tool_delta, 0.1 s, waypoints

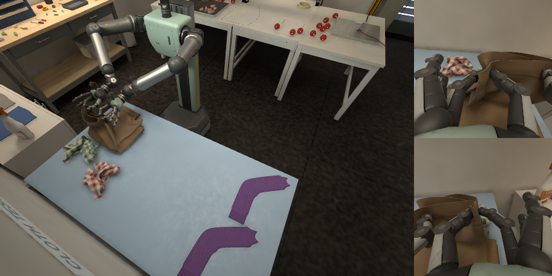R -723 828 853, -49 12 -86, -87 -1 49, 2, tips 0 -22 144, 23 78 145, 0 -2 144, -23 78 145. L -604 842 781, -49 13 -86, -87 0 49, 1, tips 0 20 144, 23 -78 145, 0 2 145, -23 -77 146. Base. Camera 1824, 0 80 60, 100 0 0

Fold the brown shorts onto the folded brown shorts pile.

R478501481500500500498t500514495i500500500m500482488r500500500 L479501483499499500501t500486495i500500500m500521487r500499499 B500500500
